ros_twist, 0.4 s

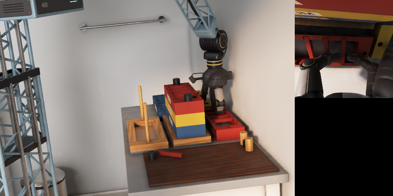R 681 260 47, -2 4 -100, -41 91 5, 16, tips 0 -21 158, 30 122 159, 0 18 161, -30 122 159. Base. Camera 1041 -1423 537, -35 91 -24, 94 33 -9

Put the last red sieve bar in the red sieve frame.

twist: {linear: {x: -0.011, y: -0.024, z: 0.174}, angular: {x: 0.00, y: 0.00, z: -0.20}}
gripper: {position: 0.016}
thumb: {thumb_x: 0.000, thumb_y: 0.000, thumb_z: 0.000}
index: {index_x: 0.000, index_y: 0.000, index_z: 0.000}
middle: {middle_x: 0.000, middle_y: 0.000, middle_z: 0.000}
ring: {ring_x: 0.000, ring_y: 0.000, ring_z: 0.000}
cmd_vel: {linear: {x: 0.000, y: 0.000}, angular: {z: 0.000}}
